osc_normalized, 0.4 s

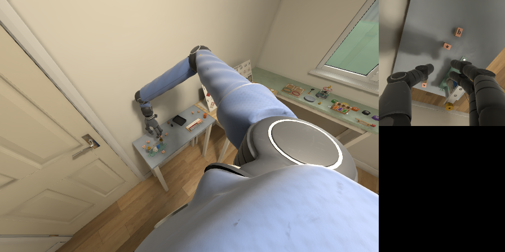R 777 -289 90, -10 4 -99, -92 -39 8, 36, tips 0 -30 177, 15 29 178, -15 28 178. Base. Head -43 49. Camera 116 -61 935, 48 -45 -76, -68 -73 0

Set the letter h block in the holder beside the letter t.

[0.116, 0.402, -0.091, 0.000, -0.007, 0.219, 0.52, 0.000, 0.000, 0.000, 0.000, 0.000, 0.000, 0.000, 0.000, 0.000, 0.000, 0.000, 0.000, 0.000, 0.000]
